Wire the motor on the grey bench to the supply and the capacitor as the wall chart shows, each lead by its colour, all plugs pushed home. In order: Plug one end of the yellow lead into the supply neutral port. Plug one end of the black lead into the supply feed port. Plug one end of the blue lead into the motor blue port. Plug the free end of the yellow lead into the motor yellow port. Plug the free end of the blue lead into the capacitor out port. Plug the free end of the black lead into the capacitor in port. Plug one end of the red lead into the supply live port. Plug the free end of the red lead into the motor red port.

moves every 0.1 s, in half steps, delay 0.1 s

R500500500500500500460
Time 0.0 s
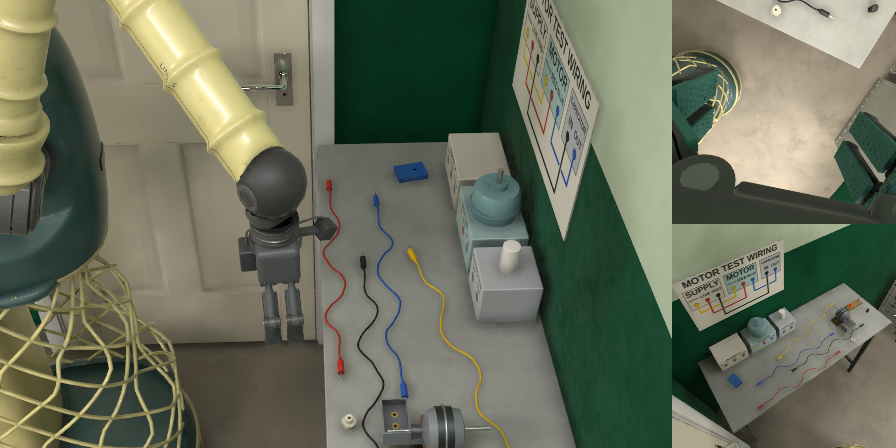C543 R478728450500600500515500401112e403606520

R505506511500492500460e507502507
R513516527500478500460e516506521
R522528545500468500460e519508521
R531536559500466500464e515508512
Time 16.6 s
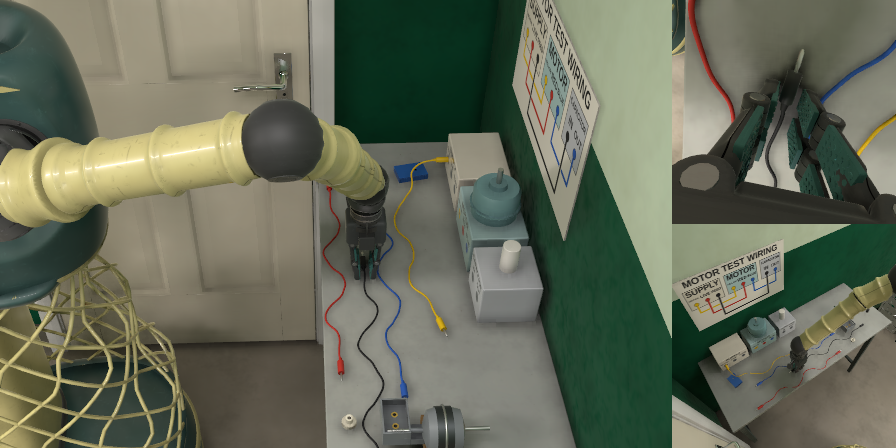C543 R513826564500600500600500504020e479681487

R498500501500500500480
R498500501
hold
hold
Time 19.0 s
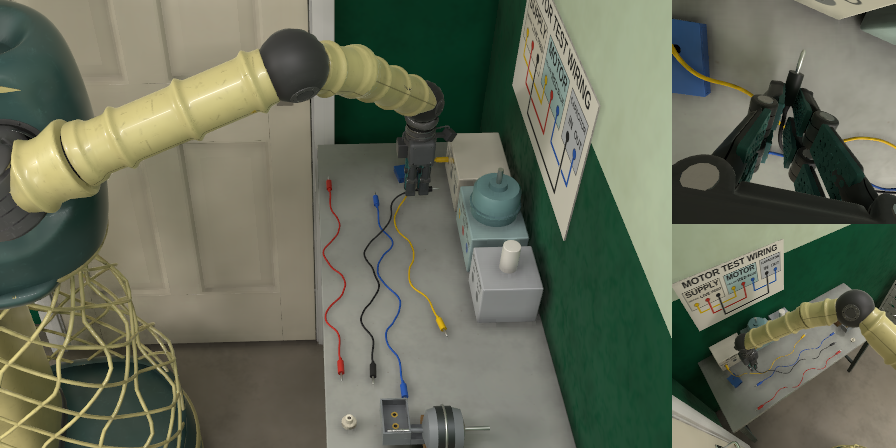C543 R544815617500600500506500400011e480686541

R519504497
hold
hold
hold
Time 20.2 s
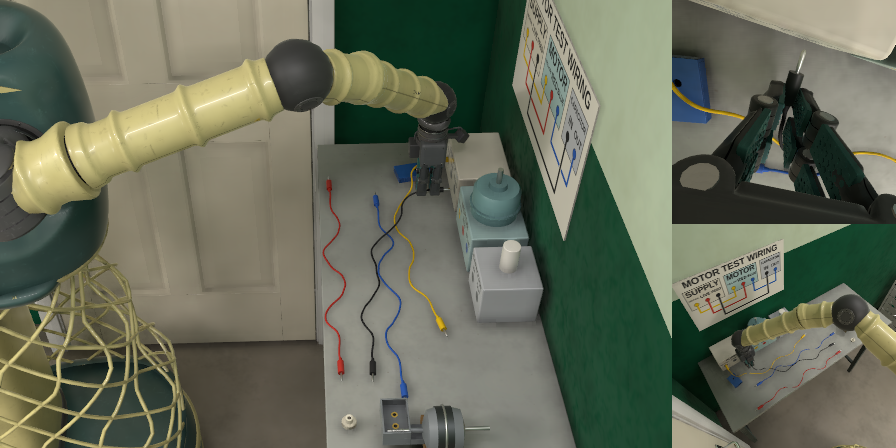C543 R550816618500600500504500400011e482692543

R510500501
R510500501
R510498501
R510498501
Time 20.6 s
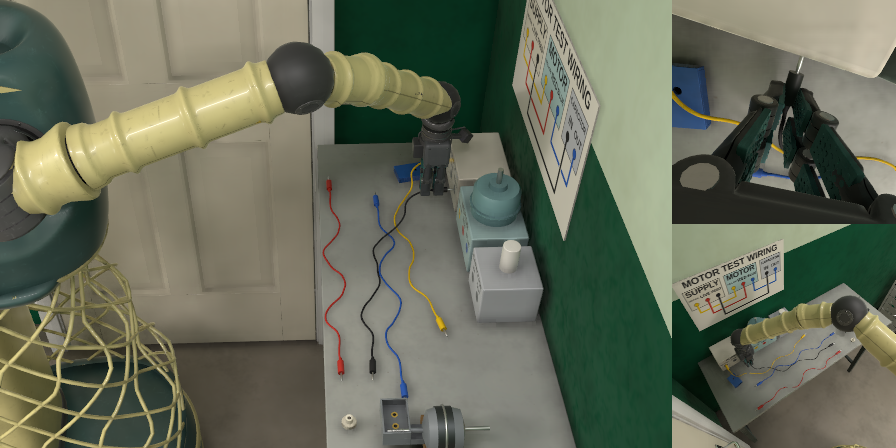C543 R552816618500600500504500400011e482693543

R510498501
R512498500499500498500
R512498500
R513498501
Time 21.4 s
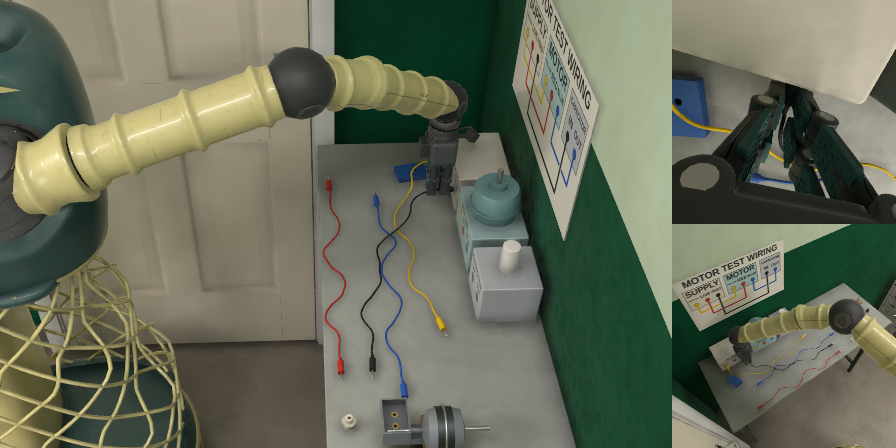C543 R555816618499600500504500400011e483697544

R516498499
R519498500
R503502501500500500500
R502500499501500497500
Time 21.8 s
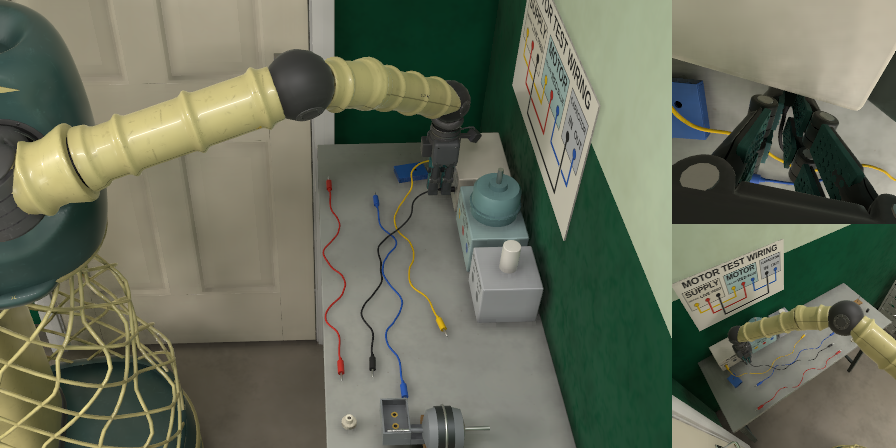C543 R556816618498600500504500400011e483698545

hold
R503500501
hold
hold
R500500500500500500500
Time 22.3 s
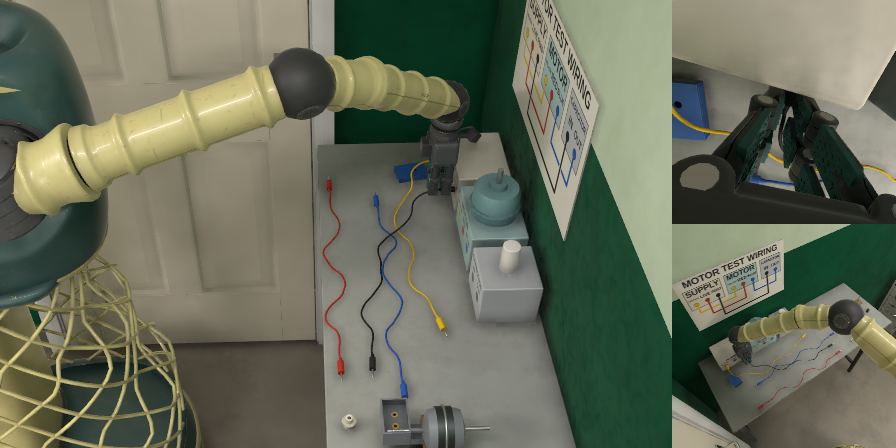C543 R556816618499600500504500400011e483697545

hold
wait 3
R500500500500500500517
hold
hold
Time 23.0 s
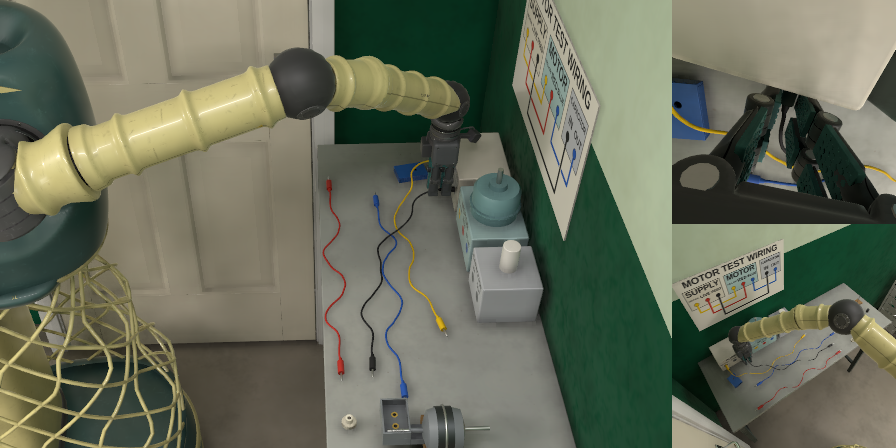C543 R556816618499600500504500400025e483697545

hold
R498490501
R493470500501500497500
R480460499501496497500
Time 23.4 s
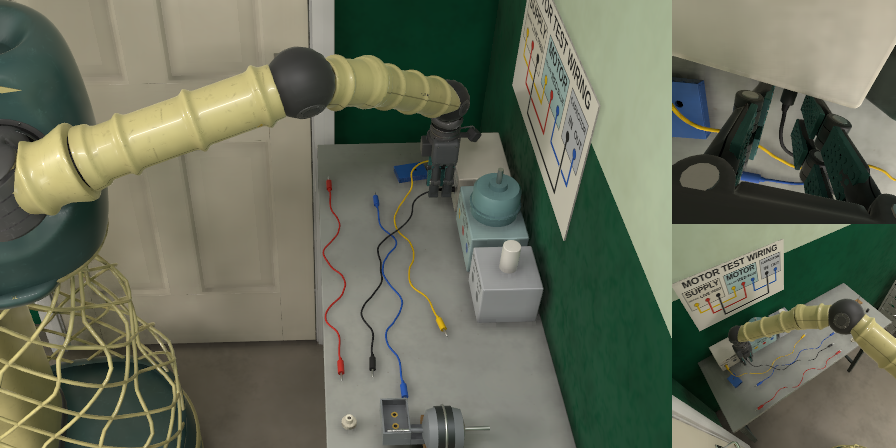C543 R556815618499600500504500400028e483697545

R463464498500490500500
R456476498500476500508
R457488497500460500500
R459496495498448501500e502488470
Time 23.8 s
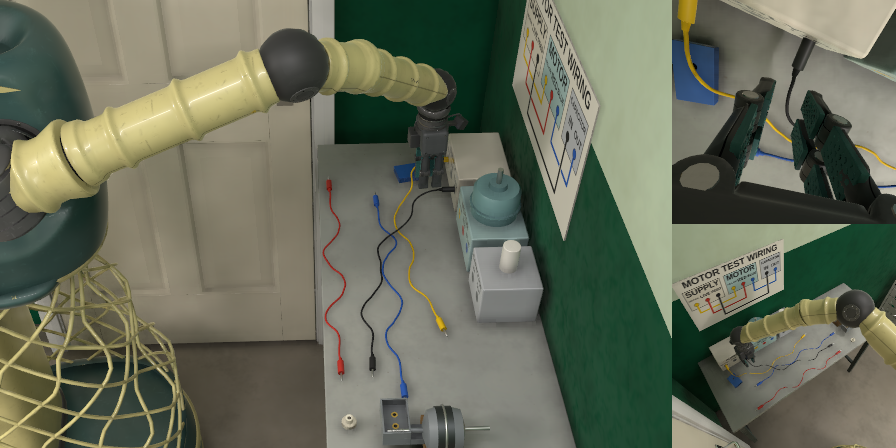C543 R548808618501600500517500402032e480686542

R462498496498444501500
R462500496498446501500
R459500495500446500500
R461500494500444500500
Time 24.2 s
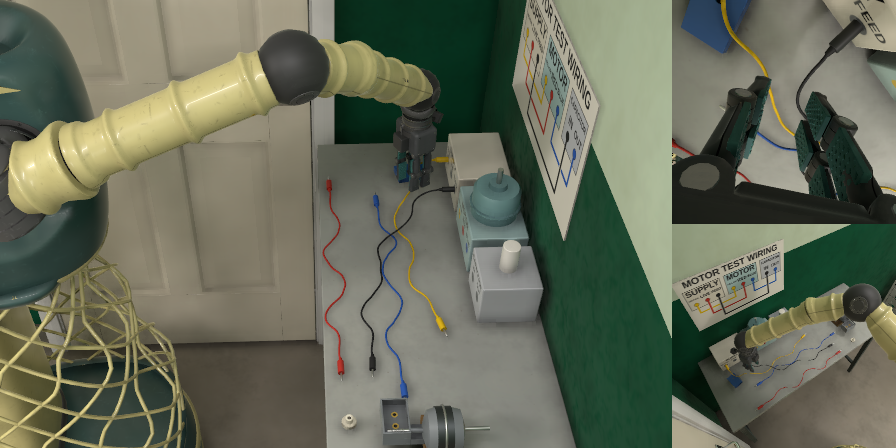C543 R539808617501600500556500417036e481683536

R463498491498444501500e504498466
R462500493499446503500
R462506493501446502500
R463512495500446500500
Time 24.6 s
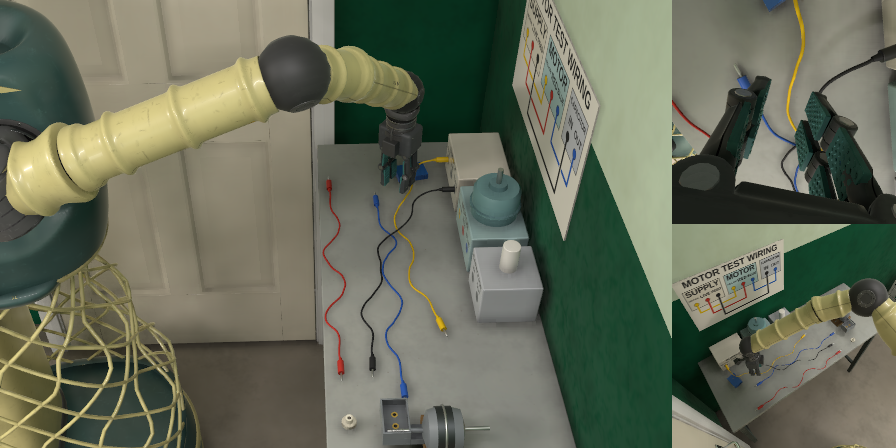C543 R531808615500600500585500447036e481682529

R467518493498446501500e508514478
R472524494498446501500e510522479
R478532495500446500500e511526484
R482534497500454500500e510526489
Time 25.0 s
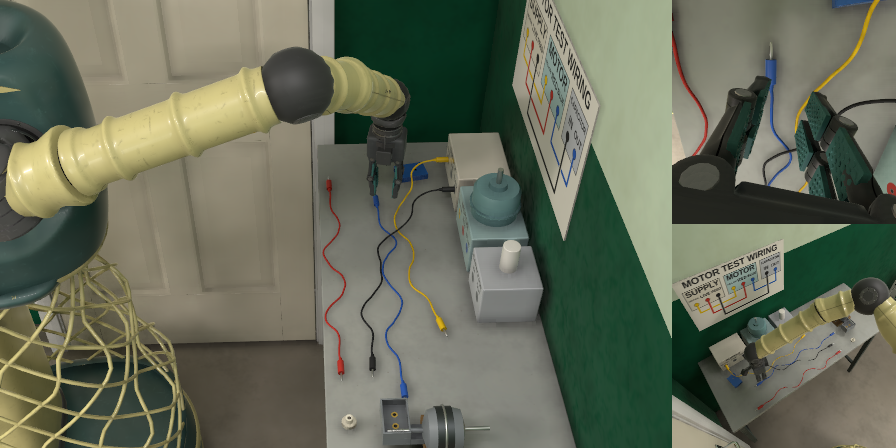C543 R524813614500600500599500487036e483684525

R487530499500468500500
R493522500500482500500
R497510499
hold
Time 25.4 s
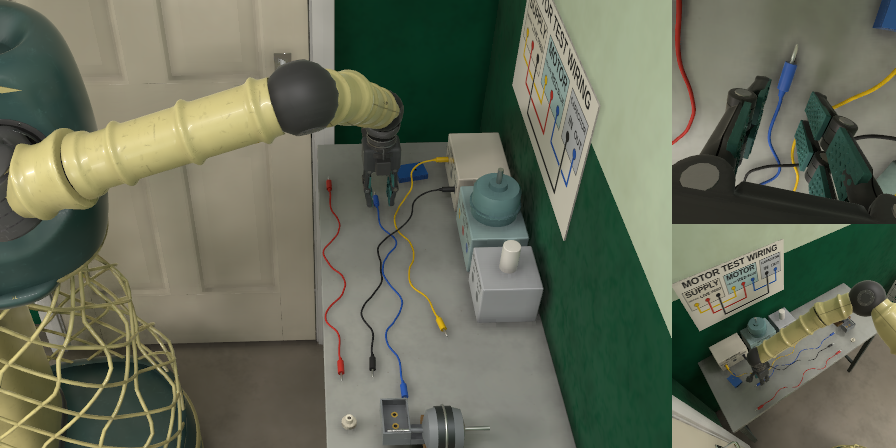C543 R522818613500600500600500508036e484689523

hold
hold
R497510502500502500484
R495522503
R495528503
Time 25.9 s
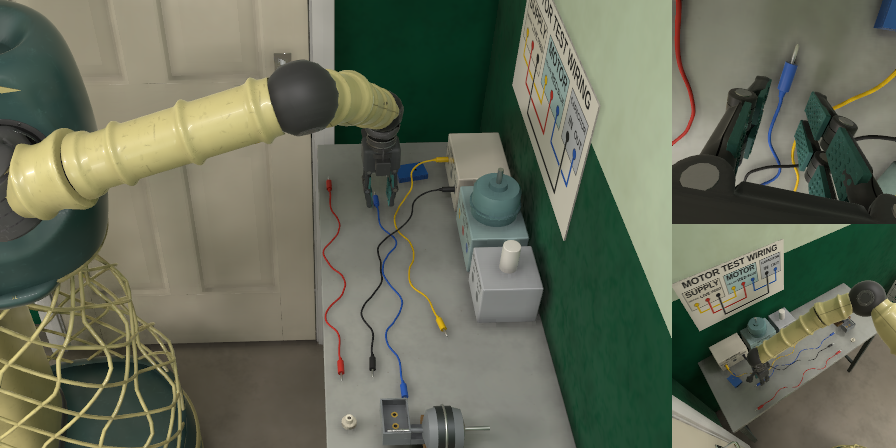C543 R522819613500600500600500507032e484690524

R497528502500502500500
R497522499
R500514500
R500506500
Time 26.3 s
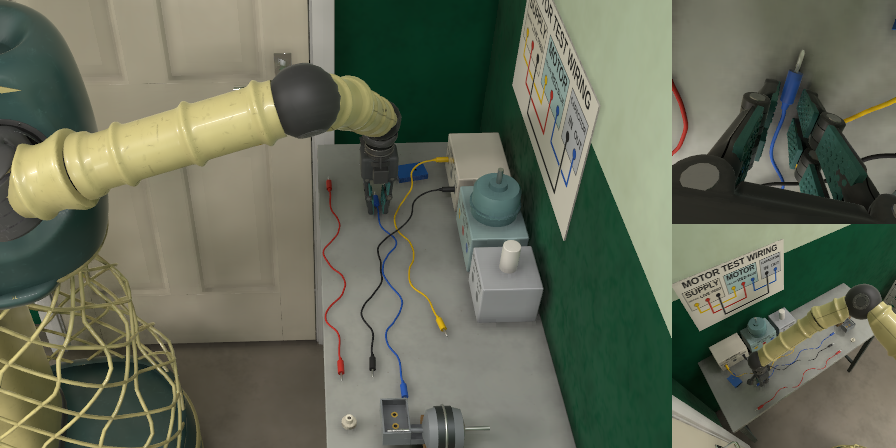C543 R521825614500600500600500506020e485692526

hold
hold
R500498500500500500480
hold
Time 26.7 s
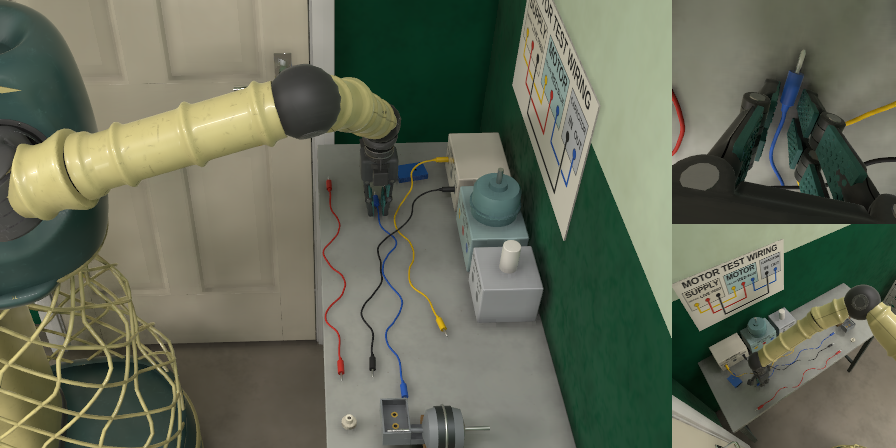C543 R521826614500600500600500506020e485693526

hold
hold
hold
hold
R500482500500508500500e498492494
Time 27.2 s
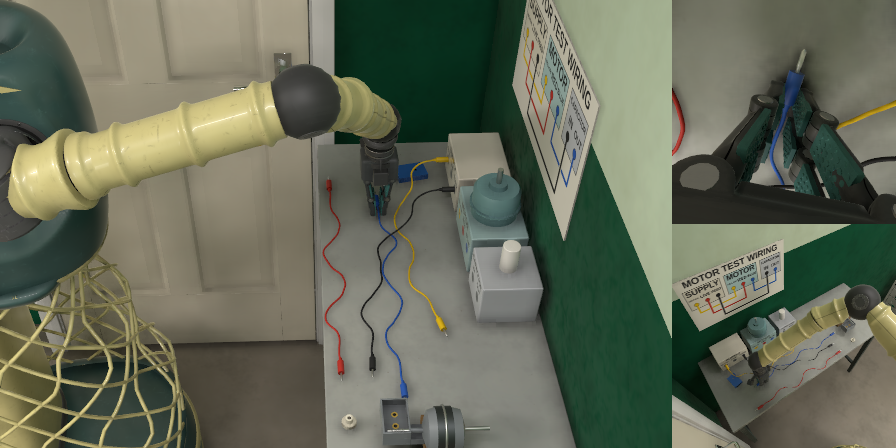C543 R521826614500600500600500506011e485693526

R501462497500520500500
R503442491500536500500
R504434483500550500500
R512436464500556500500e482444471
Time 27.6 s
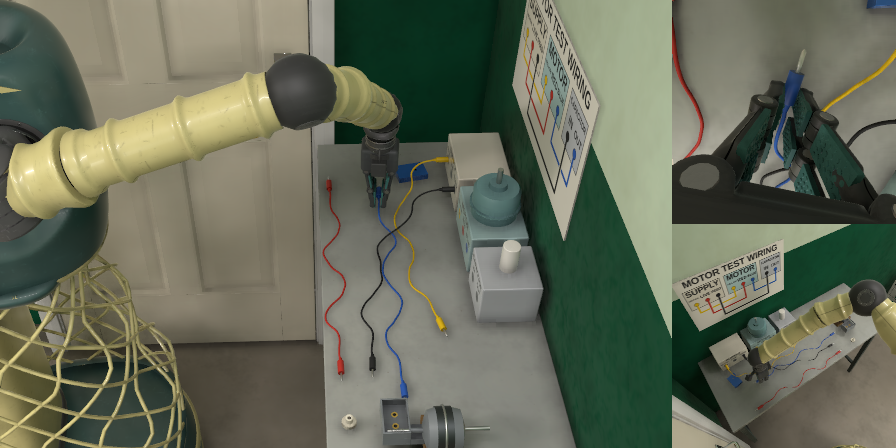C543 R522817612501600500599500486011e484687525

R523448443501556502500
R529470427501556502500
R531490418501556502500
R531498418498556501500e492482458
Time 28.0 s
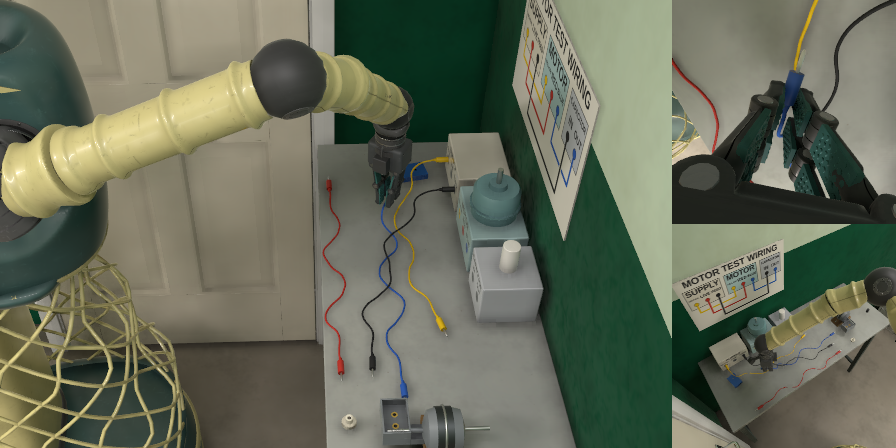C543 R527807599500600501584500446011e480676517

R532498417498556501500e491484460
R532500417500556500500e491484463
R533502419500554500500e493488467
R540510429500556500500e499498479
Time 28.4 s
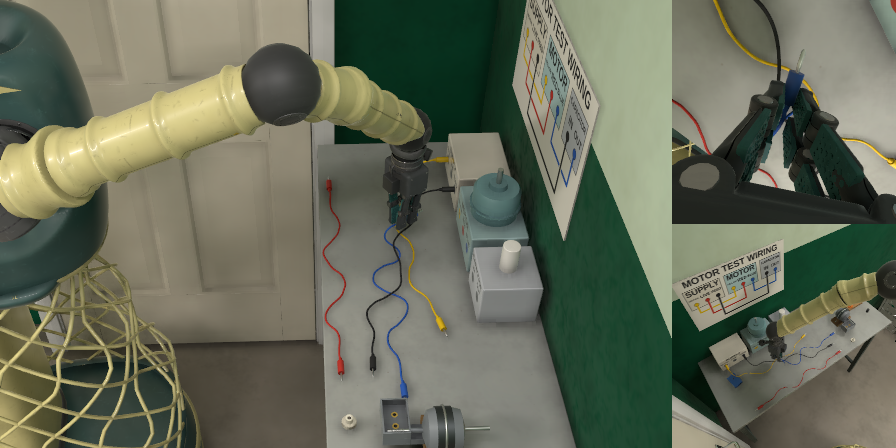C543 R534808581500600501553501415011e478673508

R550520441499556498500e505510492
R553528461497556499500
R547530481500552500500
R537526495500532500500
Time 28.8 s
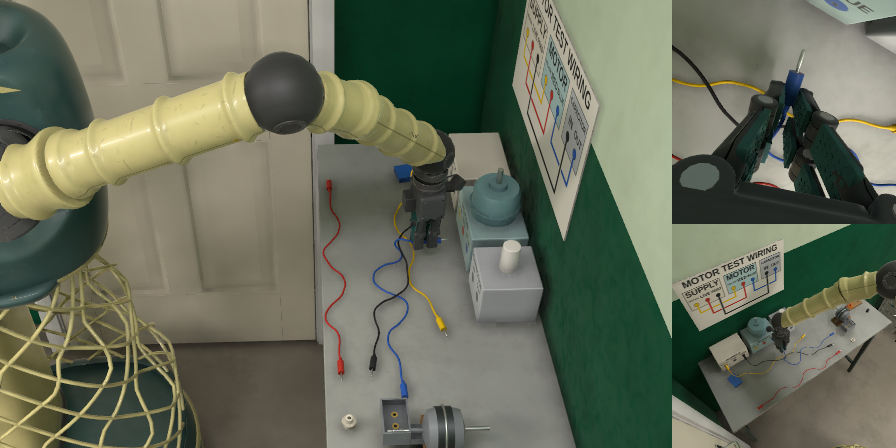C543 R545812570499600500514500401011e479675506

R526520500499512498500
R514510500
hold
hold
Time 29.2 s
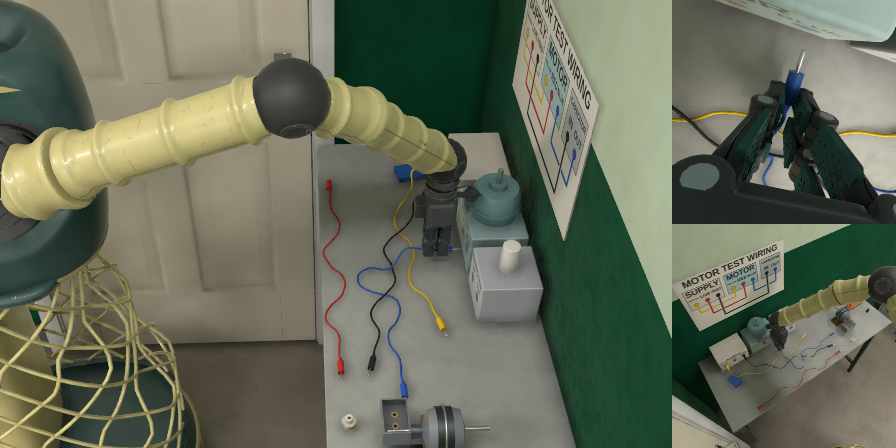C543 R550816569500600500503500400011e481679509

hold
hold
hold
R501500502
R505502504
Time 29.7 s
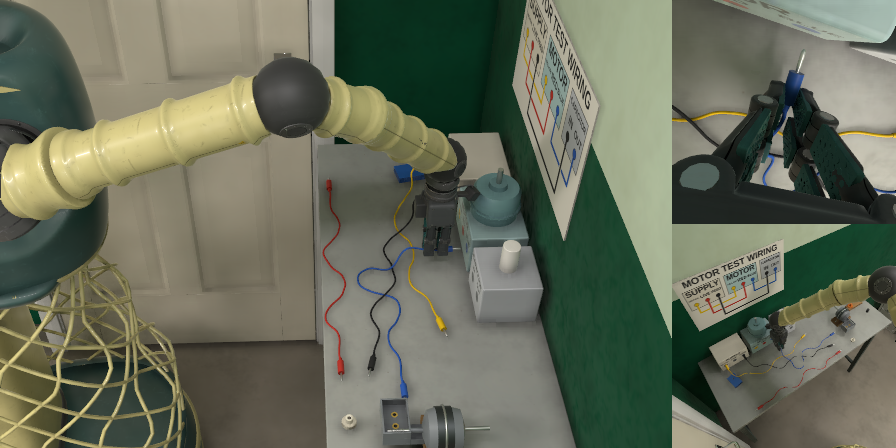C543 R550816569500600500504500400011e481679509

R508502505
R510502505
R511500502
R510500501
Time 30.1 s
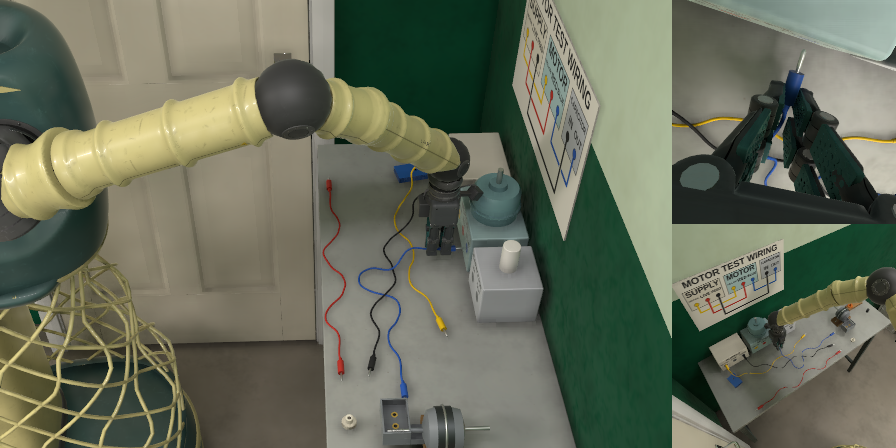C543 R552816570500600500504500400011e481680510

R510500501
R511500502
R511500502
R510500501
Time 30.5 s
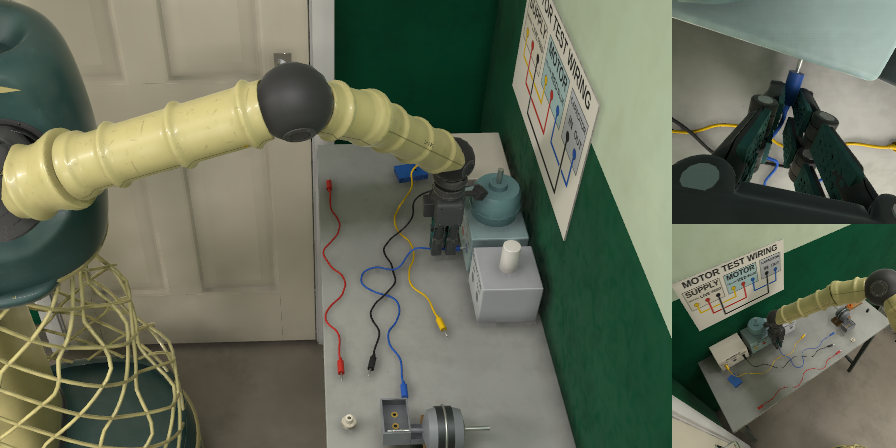C543 R554816571500600500504500400011e482682511

R510498501
R513498501
R514500500
R513500501e504512495
